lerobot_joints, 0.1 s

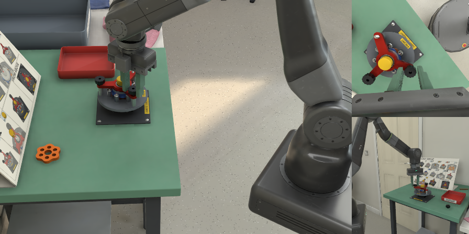R joints -19 33 90 0 57 110, 523 87 939, 0 0 -100, -100 3 0, 31. Torso joints 432. Base. Camera -81 912 1705, 38 -66 -64, -85 -52 3
{"j1.pos": -18.5, "j2.pos": 32.7, "j3.pos": 90.3, "j4.pos": 0.1, "j5.pos": 57.0, "j6.pos": 110.1, "grip.pos": 28, "t1.pos": 432.2, "forward.pos": 0.0, "left.pos": 0.0, "turn_left.pos": 0.0}

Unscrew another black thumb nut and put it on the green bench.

{"j1.pos": -18.5, "j2.pos": 32.8, "j3.pos": 90.2, "j4.pos": 0.1, "j5.pos": 57.0, "j6.pos": 139.0, "grip.pos": 28, "t1.pos": 432.2, "forward.pos": -0.1, "left.pos": 0.0, "turn_left.pos": 0.0}
